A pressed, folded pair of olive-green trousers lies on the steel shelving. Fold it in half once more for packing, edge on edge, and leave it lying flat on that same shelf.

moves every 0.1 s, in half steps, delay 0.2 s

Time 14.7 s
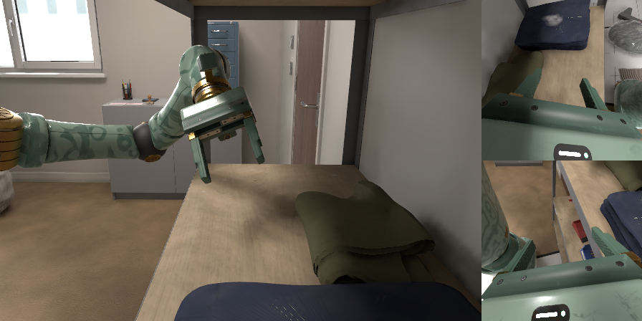C518 R440559299526558578595472489110e380559211 L496543373523561425407537501075e444555456

hold
L497498500
hold
hold
L500498500
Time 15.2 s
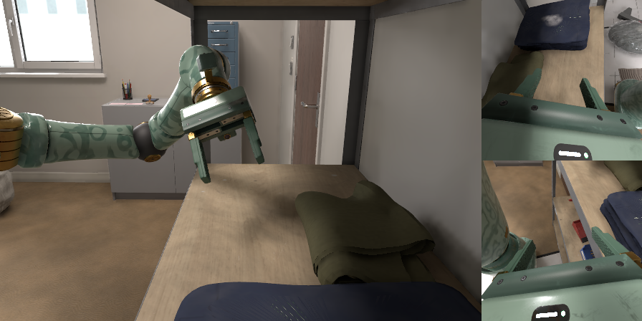C518 R440559299526558578595472489110e380559211 L496543373523561425407537501075e444555456

done
